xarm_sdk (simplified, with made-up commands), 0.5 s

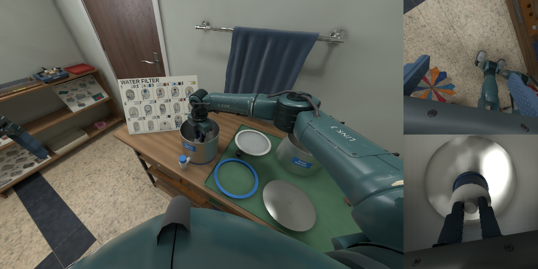R 558 -66 93, 1 0 -100, -82 -57 0, 22. L 351 398 304, 1 0 -100, 18 -98 0, 110. Base. Head -8 45. Camera 110 -11 564, 70 -10 -70, -14 -99 0
right.set_servo_cartesian([558.5, -66.2, 93.0, -179.8, -0.4, -55.5])
right.set_gripper_position(167)
left.set_servo_cartesian([350.7, 398.3, 304.3, -179.9, -0.4, 10.3])
left.set_gripper_position(850)
base.move(0.0, 0.0, 0.0)
head.move(-8.0, 44.7)

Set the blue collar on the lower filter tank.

right.set_servo_cartesian([556.6, -67.6, 112.3, -179.8, -0.4, -55.3])
right.set_gripper_position(220)
left.set_servo_cartesian([350.6, 398.3, 304.2, -179.8, -0.4, 10.3])
